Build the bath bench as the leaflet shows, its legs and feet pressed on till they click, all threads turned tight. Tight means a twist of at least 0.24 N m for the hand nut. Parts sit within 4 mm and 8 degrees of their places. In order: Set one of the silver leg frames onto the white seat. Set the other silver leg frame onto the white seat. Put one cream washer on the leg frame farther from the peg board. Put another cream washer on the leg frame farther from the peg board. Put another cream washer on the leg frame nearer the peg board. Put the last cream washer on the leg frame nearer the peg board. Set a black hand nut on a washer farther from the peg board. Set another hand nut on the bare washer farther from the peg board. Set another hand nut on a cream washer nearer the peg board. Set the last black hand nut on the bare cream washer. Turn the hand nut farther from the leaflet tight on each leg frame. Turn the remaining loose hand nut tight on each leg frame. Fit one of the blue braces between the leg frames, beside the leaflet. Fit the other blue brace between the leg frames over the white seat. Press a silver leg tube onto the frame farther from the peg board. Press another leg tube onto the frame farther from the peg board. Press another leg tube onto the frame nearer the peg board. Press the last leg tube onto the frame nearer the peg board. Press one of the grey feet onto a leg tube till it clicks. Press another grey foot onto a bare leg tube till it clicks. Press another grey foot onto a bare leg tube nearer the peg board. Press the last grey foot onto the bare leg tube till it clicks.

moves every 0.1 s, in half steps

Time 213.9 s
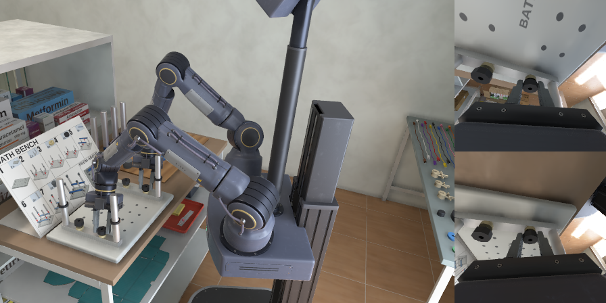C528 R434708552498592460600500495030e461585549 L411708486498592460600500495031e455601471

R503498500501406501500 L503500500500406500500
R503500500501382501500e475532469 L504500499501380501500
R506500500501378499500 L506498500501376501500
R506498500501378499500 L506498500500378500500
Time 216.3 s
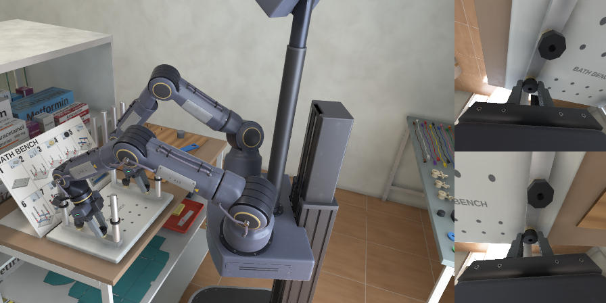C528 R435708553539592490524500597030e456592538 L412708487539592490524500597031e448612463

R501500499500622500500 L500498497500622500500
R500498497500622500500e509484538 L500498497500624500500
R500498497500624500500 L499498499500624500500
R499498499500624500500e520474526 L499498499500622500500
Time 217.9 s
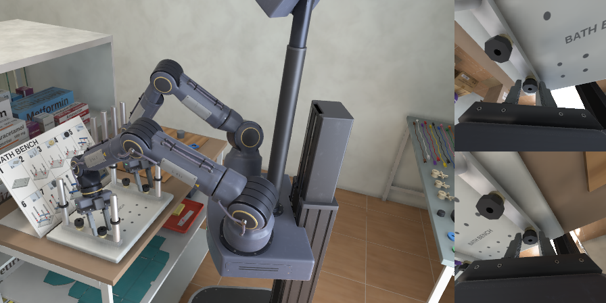C528 R435708553528592473569500572036e457590544 L411708487528592472569501572037e451610470

R504498501500378500500e489520455 L504498501501380501500
R504498501501380499500 L504498501500380500500
R503498500501378499500 L501498501500378500500
R501498501500378500500 L501500501501378501500
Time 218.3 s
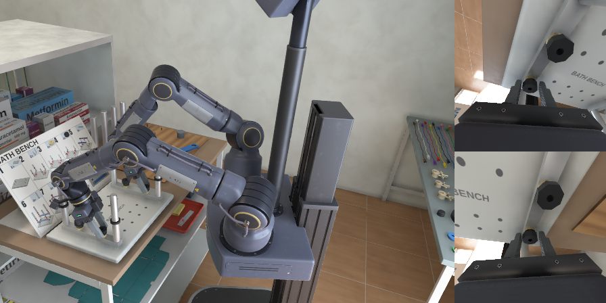C528 R435708553539592505489500599036e456592535 L411708487539592504490500599037e448611461

R501498501500380500500e517490452 L503498503501380501500
R501498504500382500500 L503498503500380500500
R501498501500390500500 L500498500500388500500
R500498500500426500500 L500498500500426500500
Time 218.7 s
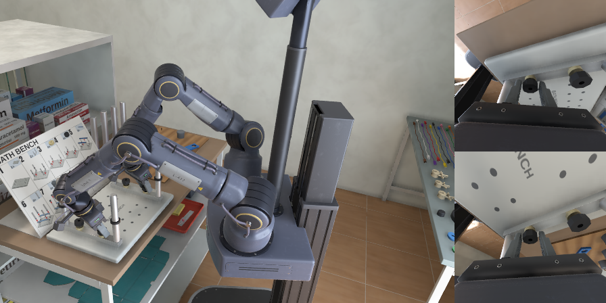C528 R435708553524592531420500560036e461588527 L411708487524592531421500561037e451602451

R500498500 L500498500500472500500
hold
hold
R503500500500504500490 L503498500501506501489
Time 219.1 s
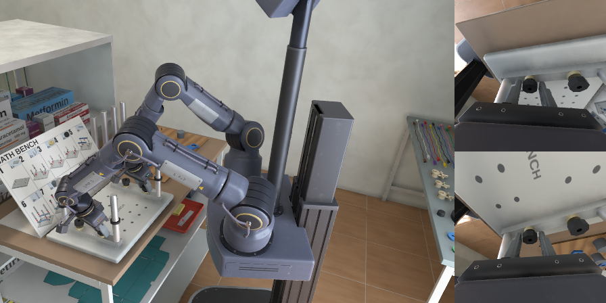C528 R435708554523592533418500557036e462587526 L411708488523592533418500557037e452600450

R503500500500514500500 L504498499501514501500
R503500500501552501500 L504500499500552500500
R503498500501594501500e476522524 L504500499500594500500
R503498500500618500500 L504500499500618500500
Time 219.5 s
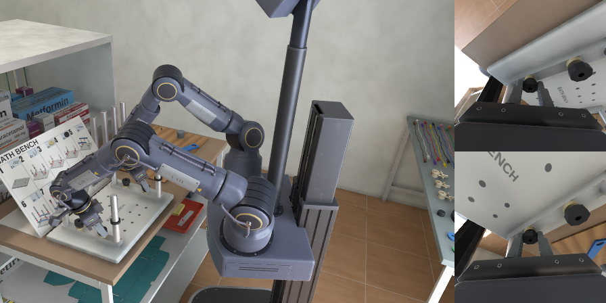C528 R435708553535592520451500587029e459590528 L412708487535592520451500587030e450604452

R501498499500624500500 L501500499500624500496
R501498499501622501496e483514545 L501500499500622500500
R501498499501622501500 L501500499500622500500
R501498499500622500500 L501500499500624500500
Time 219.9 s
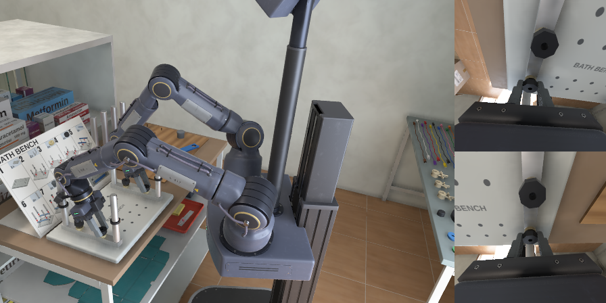C528 R435708553538592487533500594029e456592538 L411708487538592487533500594029e448612463

R501498499500624500500e502490542 L501500499500624500500
R500498497500624500500 L500500497500624500500
R499498499500620500500 L499500499500620500500
R499498499500622500500e519474528 L499500499500622500500
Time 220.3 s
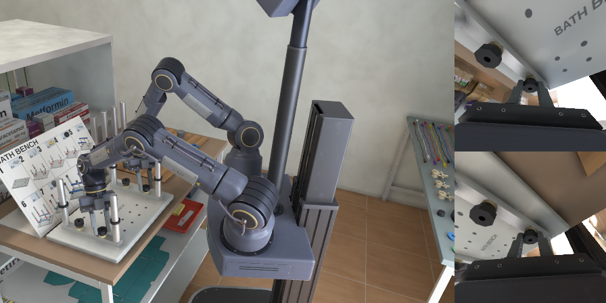C528 R435708552514592463594500535029e458589546 L411708486514592462594500534029e452608471

R497498500500616500500 L499500499500616500500
R500498500500572500500 L500500500500572500500
R501498501500528500500 L501500501500528500500
hold
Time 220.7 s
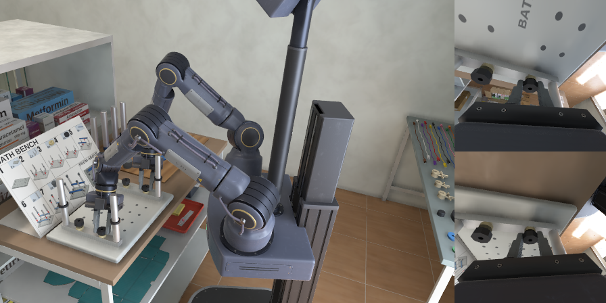C528 R434708552497592460600500492029e461585549 L411708486496591460600500491029e456601471

hold
L501498499500500500500
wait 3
R501498501500498500510 L503498500500496500510
R501498501500488500508 L503500500501484499507
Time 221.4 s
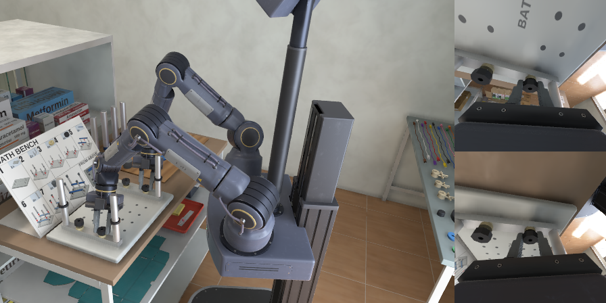C528 R434708552497592460600500492029e461585550 L411708486496591460600500491029e456601471

R503498500500448500500 L503500500501446499500
R504498499500404500500 L503500500501406501500
R504500499500382500500e475532469 L504500501501382501500
R504498499500380500500 L506498500500380500500
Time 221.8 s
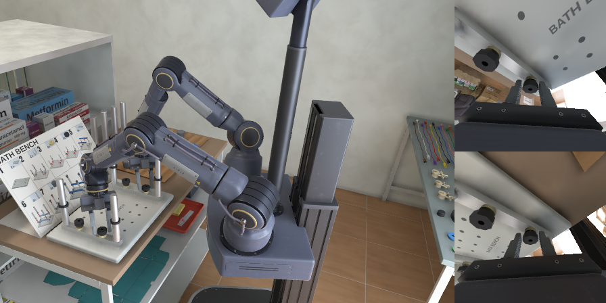C528 R435708553518592465588500547037e458589546 L411708487518592465588500547036e452608471

R506498500501380499500 L504498499500380500500
R504498501501380501500 L504498501500380500500
R504500501501378501500e496512450 L504498501500378500500
R501498501500380500500 L503498500500380500500
